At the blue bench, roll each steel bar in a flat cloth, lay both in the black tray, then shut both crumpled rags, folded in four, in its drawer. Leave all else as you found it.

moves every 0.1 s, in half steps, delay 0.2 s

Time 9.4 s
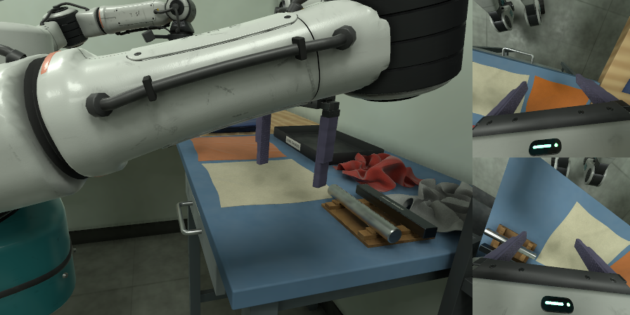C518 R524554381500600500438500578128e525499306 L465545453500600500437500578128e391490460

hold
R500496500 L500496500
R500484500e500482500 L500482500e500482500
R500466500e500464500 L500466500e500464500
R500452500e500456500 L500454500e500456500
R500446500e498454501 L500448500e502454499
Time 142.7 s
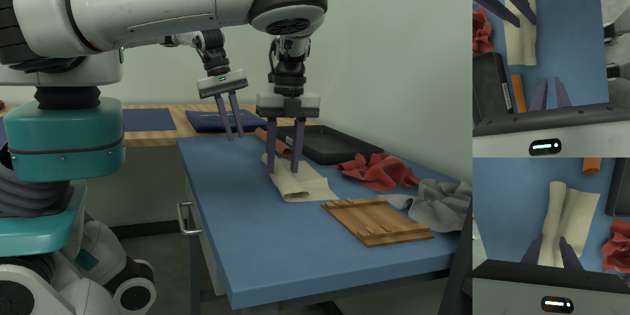C518 R527566414500600500599500512044e511485342 L501558455529594484406524475020e442486529

R500500500500500500493
hold
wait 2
R500500500500500500489
hold
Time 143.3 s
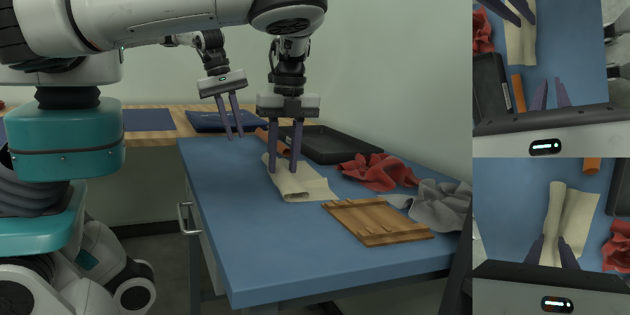C518 R527566414500600500599500512037e511485342 L501558455529594484406524475020e442486529

hold
hold
R500500500500500500474
hold
hold
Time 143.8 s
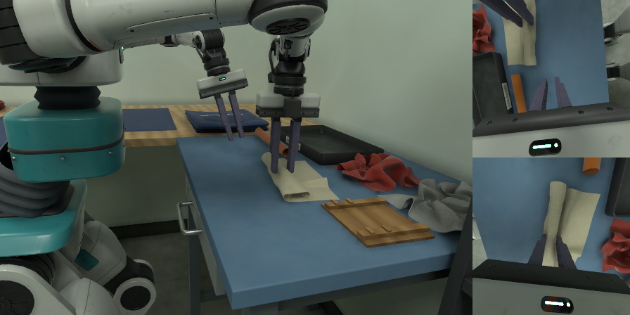C518 R526566414500600500599500512020e511485342 L501558455529594484406524475020e442486529

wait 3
R494500499499498503500
R489498498497496507500
R482498495497496509500e499494503
R478498496498494511500
R477496494498494511500
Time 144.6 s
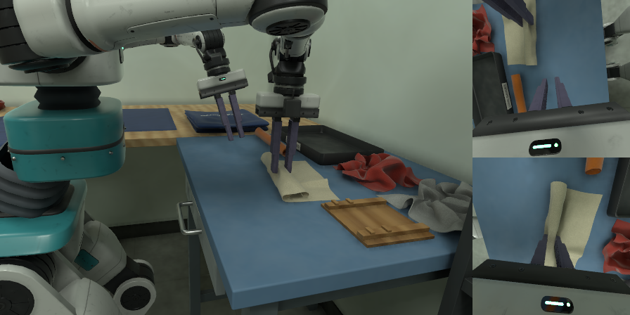C518 R525566414497600499599504514020e511485343 L501558455529594484406524475020e442486529

R477496494497494514500
R477496494497492514500
R477496494497494514500
R478496496496494515500
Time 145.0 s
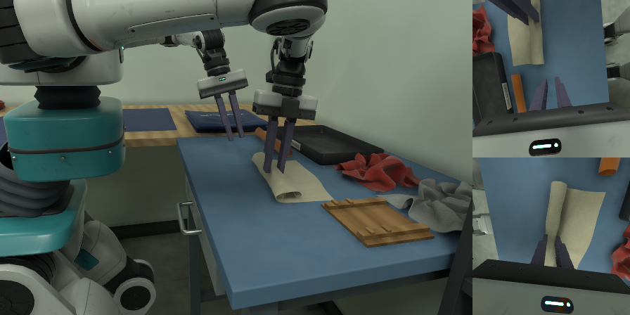C518 R520566413487599497597513518020e511486343 L501558455529594484406524475020e442486529

R482496495497496517500
R483498497497498517500
R485498496496498519500
R486498497496498522500
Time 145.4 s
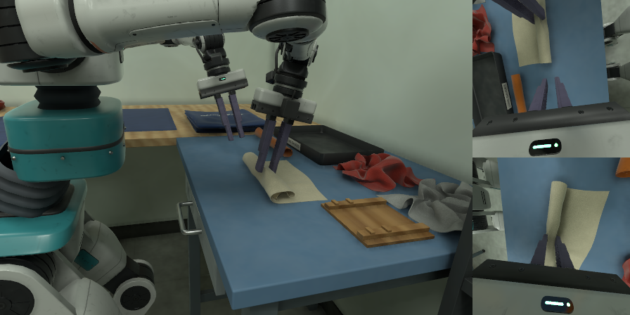C518 R516566411476597494595525521020e512488345 L501558455529594484406524475020e442486529

R488498496494498523500
R486498497493498526500
R485500496493498529500
R488500496493498529500
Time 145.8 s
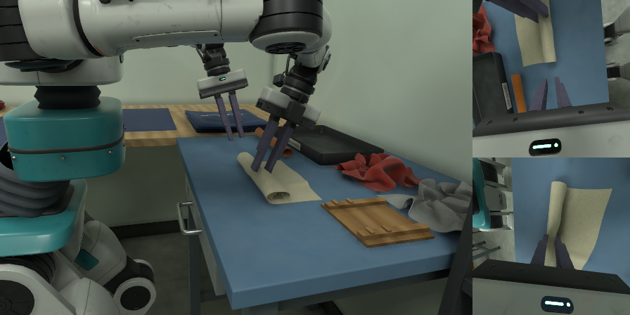C518 R512565411457590489587544521020e512492350 L501558455529594484406524475020e442486529

R488500496492498527500
R489500498493498526500
R491500497495498525500
R491500497494500523500
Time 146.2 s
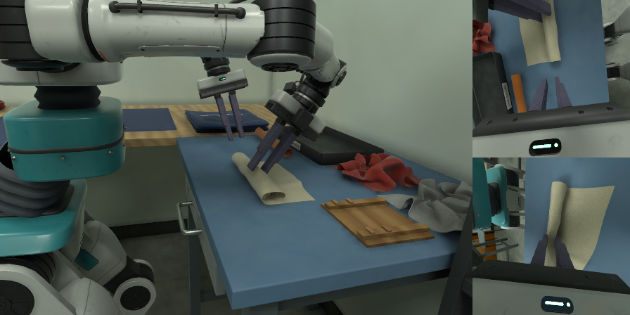C518 R510565410441579485577561519020e512499358 L501558455529594484406524475020e442486529

R492500498495500521500
R493500497496498515500
R494498499496498512500
R497498499
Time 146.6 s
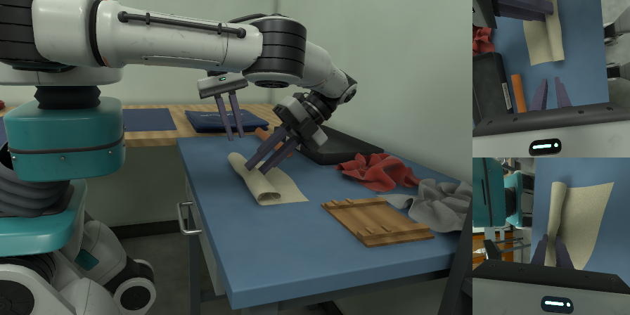C518 R508566410429568482565574517020e511504365 L501558455529594484406524475020e442486529

R497498499499500503500
R499498498
hold
hold
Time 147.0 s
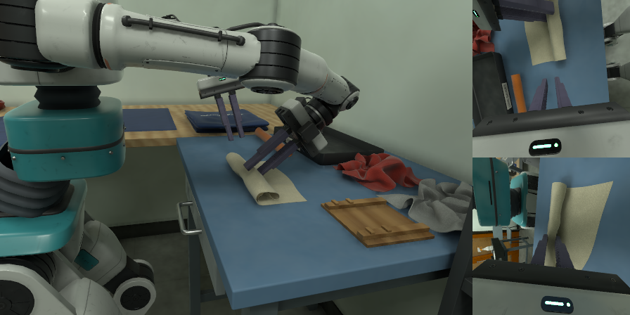C518 R508565409426564481562576516020e511505366 L501558455529594484406524475020e442486529

R500498500500500500510
R499498498500500500508
R497496499
R497494499498500501512
R497496499
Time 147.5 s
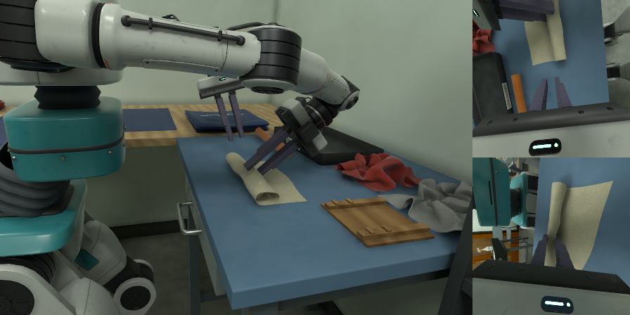C518 R508565409426565481563576516022e511505366 L501558455529594484406524475020e442486529

R497496499500500500507e502488499
R503492501502500499500e501484497
R508488502501500497503e501486504
R514484503501500494500
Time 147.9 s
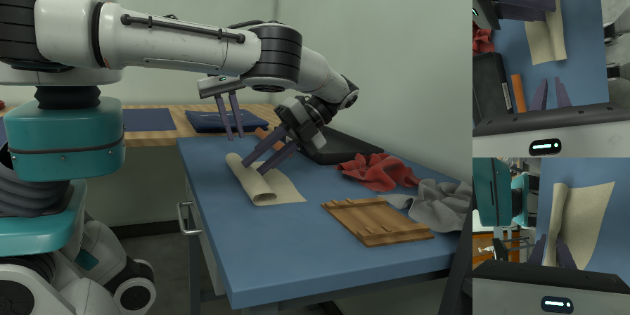C518 R507564409426565481563576516036e511503366 L501558455529594484406524475020e442486529

R516480506503500493503
R515482504503500491500
R511488502502500489503
R506494501503500486500 L500500500
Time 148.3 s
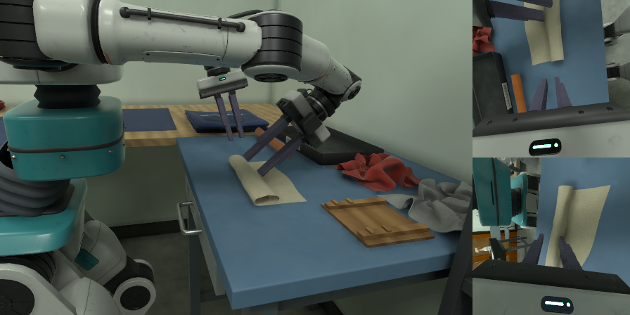C518 R510561410429568482566573517040e511499366 L501558455529594484406524475020e442486529

R500498500505500482503
R499498498507500478500
R501498497508500473504
R499498498508500468500
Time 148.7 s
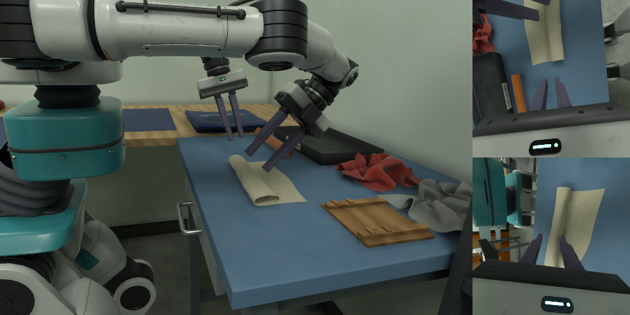C518 R511559410438577483574564519046e512494358 L501558455529594484406524475020e442486529

R499500498508502466503
R499500498510502464500
R498498497511500463503
R498498497510500464500
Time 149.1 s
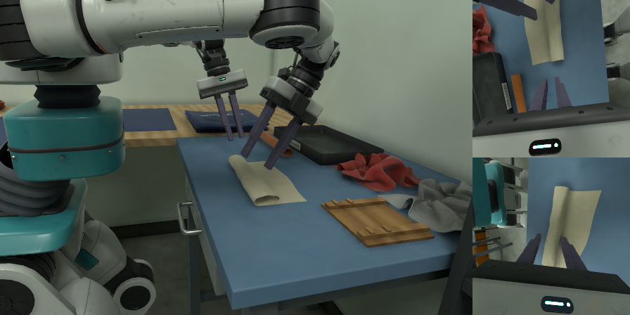C518 R511559410459590489588543522053e512486347 L501558455529594484406524475020e442486529

R499500498509500467500
R499500498509500470500e489472469
R497500499508500473504
R497498499506500477500
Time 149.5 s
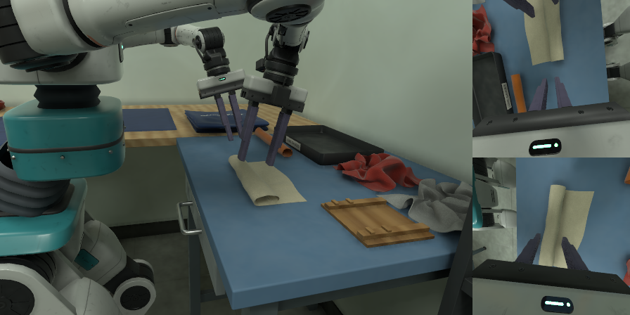C518 R510559409484599496595516525056e509480338 L501558455529594484406524475020e442486529

R499500498503500483500
R501500497502500492500
hold
R500500500
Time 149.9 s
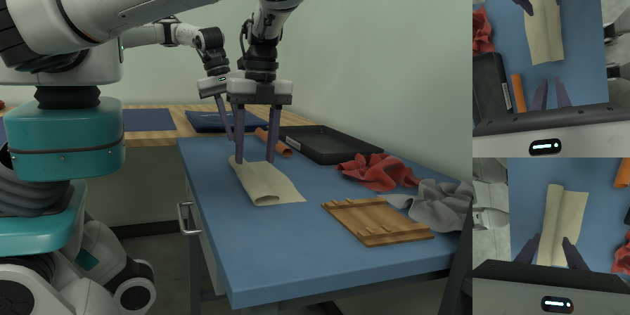C518 R510559409500600500597500525060e508477335 L501558455529594484406524475020e442486529

hold
R500502500 L499500498500500500503
R499510498 L497502495502500496500
R497520499 L493502493503500493506
R496526498 L491504490504500492500
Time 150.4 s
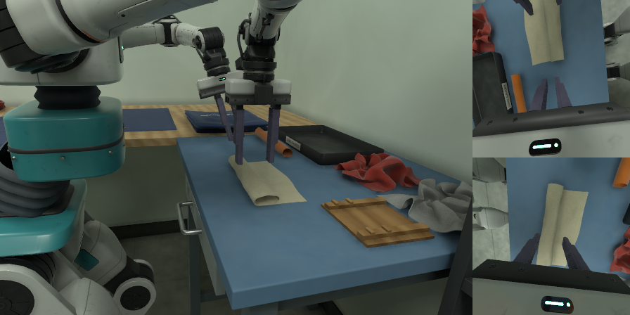C518 R510559409500600500597500525060e508478335 L500558455529594484406525475020e442486529

R496528498 L489504488505500489500
R498526497 L489504488503500491500
R499520498 L492502491503500493500
R499510498
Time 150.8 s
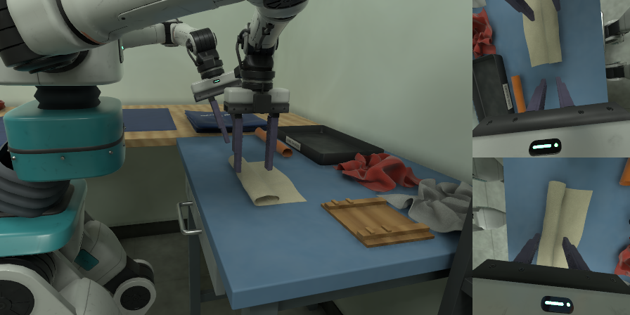C518 R509565408500600500597500525060e509480336 L498559452535593487408532476026e443486528

L499500498502500499503
R500500500
hold
hold
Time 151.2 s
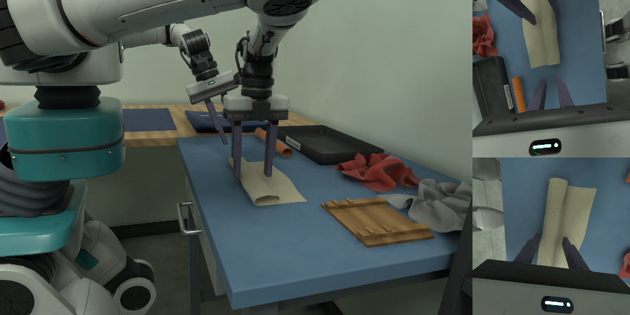C518 R509567408500600500597500525060e509481335 L498559451538592488409534476026e444486528

hold
hold
R500500500500500500496
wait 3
R501500502
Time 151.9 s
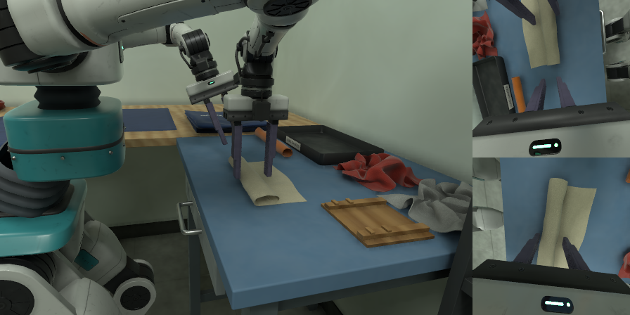C518 R509567408500600500597500525056e509481336 L498559451537592488409534476029e444486528

hold
R500500500500500500495
R502500499
R503500501500500500492
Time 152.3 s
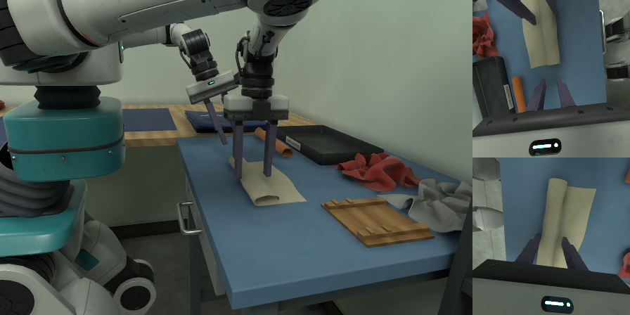C518 R509567408500600500597500525051e509481336 L498559451537592488409534476029e444486528

R503500501
hold
hold
R500500500500500500489
hold
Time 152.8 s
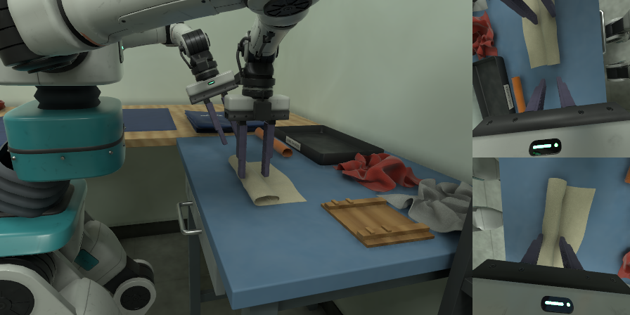C518 R510567408500600500597500525043e509481336 L498559451537592488409534476029e444486528

R503500501
hold
hold
hold
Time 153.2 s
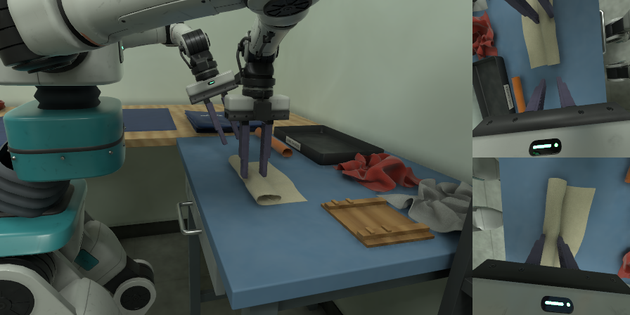C518 R510567408500600500597500525032e509481336 L498559451537592488409534476029e444486528

R500500500500500500490
R500500500500500500468
hold
hold
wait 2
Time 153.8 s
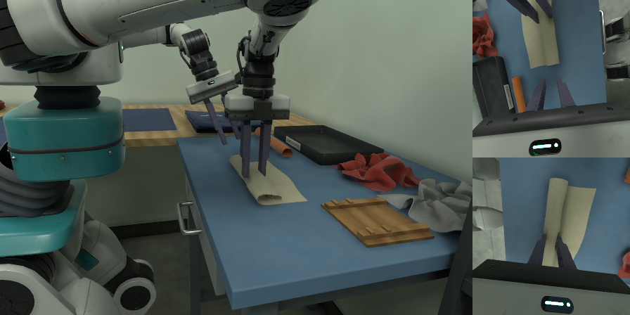C518 R510567408500600500597500525027e509481336 L498559451538592488409534476029e444486528

R500502500499500506500 L498500494502498496500
R500500500498500511500 L495500486504498495503
R498500501497500517500 L494502480507500493500
R497498499495500521500 L493502476508498490504
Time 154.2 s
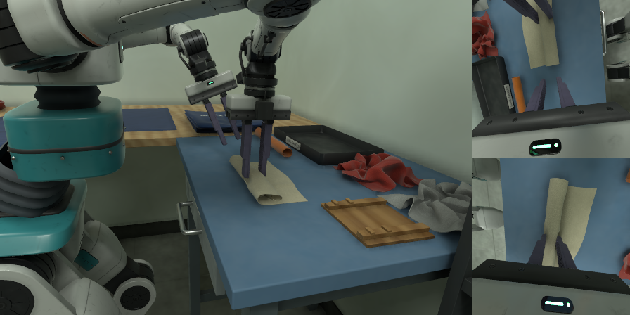C518 R510567408495600499597505525027e509482336 L497559450539591490410536476029e446485527

R497498499494500523500 L491502472507498488500
R497498499494500523500 L491502472508498490500
R497498499494500523500 L493500471509498489500
R497498499493500526500 L494500470509496489503e542490452
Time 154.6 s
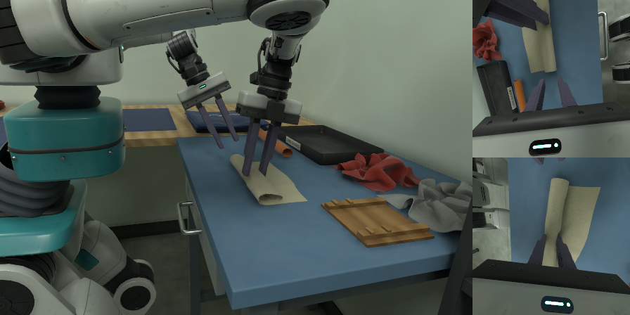C518 R510566408478597494594522525027e511485340 L495559445546588496413544477033e453485520

R497496499493500526500 L498502472508496490500e539490450
R497498499494500523500 L501500473507498493500
R497498499493500522500 L504498473507498493500
R496498498492500524500 L505498472507496493503
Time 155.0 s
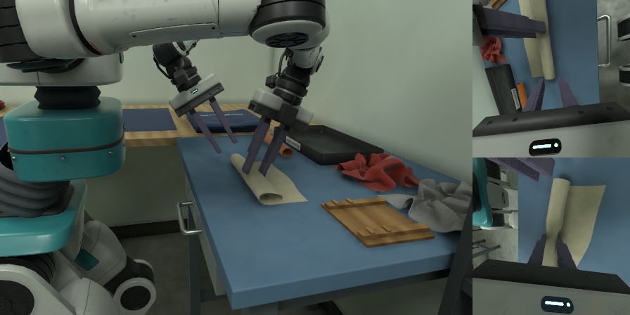C518 R509566408460591490588541523027e512490345 L495560438553585503417552478036e461483509

R494498499493500526500 L507498471507496493500
R494498499495500528500 L509498470508496494500
R496498498492498527500 L509496470508496494500
R497498499492498527500 L508496468507496496503
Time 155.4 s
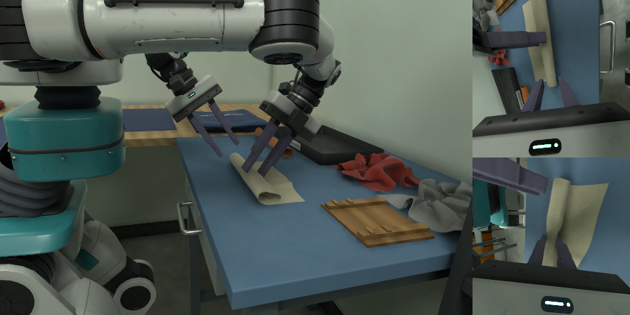C518 R508566408442581486578559520027e512495353 L496559432557582509421558479039e468483497

R496498501492500524500 L506496469506496494500
R494500499495500521500 L507498471504498495500
R496500498497500514500 L508498473504498495500
R499500498497500509500 L507498474
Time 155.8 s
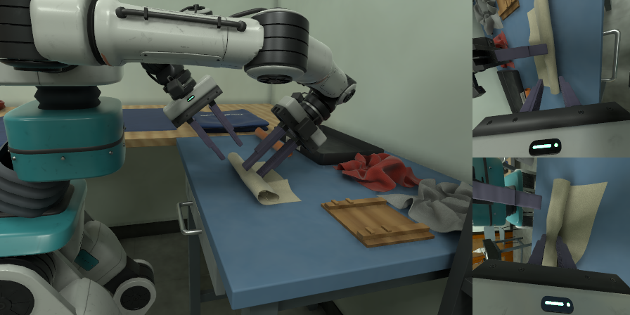C518 R507565408429567482565574517027e512502362 L498558426560579515424561480042e472483486

L507500474502500499500
L508504476501500497500
L508508476
L509508477
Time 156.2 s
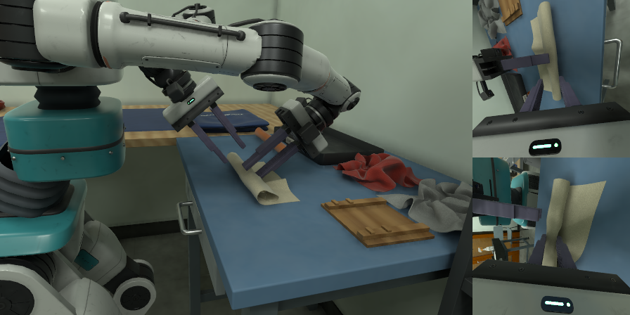C518 R507565408426564481562577516027e511504364 L500559420561577516425563480042e473484479

L508506480
L505506487
L503504493
L501502497502500499500
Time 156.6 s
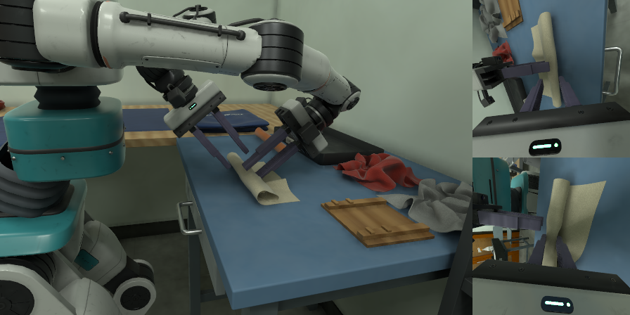C518 R507565408426564481562577516027e511504364 L501560416561577516425564480042e474485475

hold
hold
L504502502
L507506503
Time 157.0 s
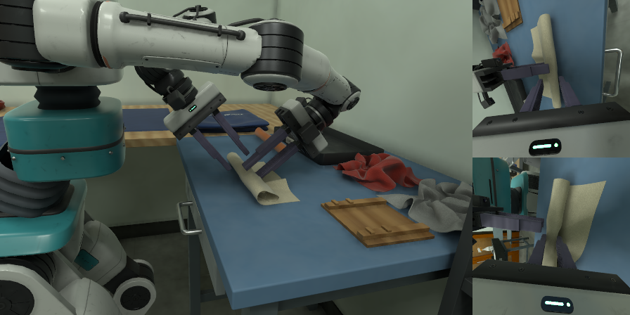C518 R507565408426564481562577516027e511504364 L501560415562577517426564481042e474485474

L508510502
L509512503500500500497
L509512503500500500497
L508510504
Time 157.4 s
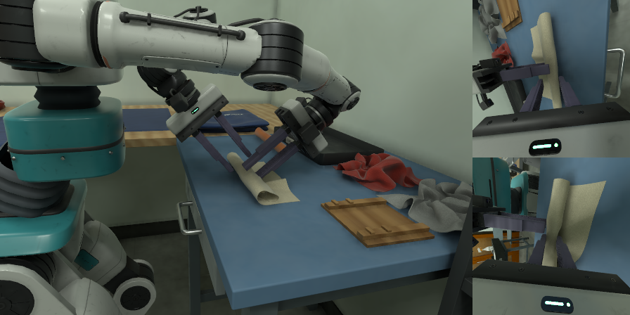C518 R507565408426564481562577516027e511504364 L503562416562577517426564481042e474486474

L507508503
L506508501500500500495
hold
L500502500499500498492
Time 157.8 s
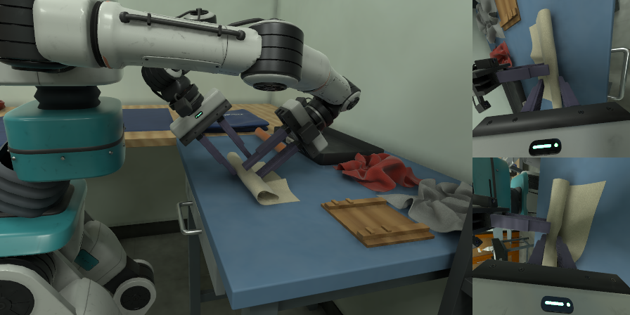C518 R507565408426564481562576516027e511504364 L504564416562577517426564481034e475487475

hold
L500500500500500500497
hold
hold
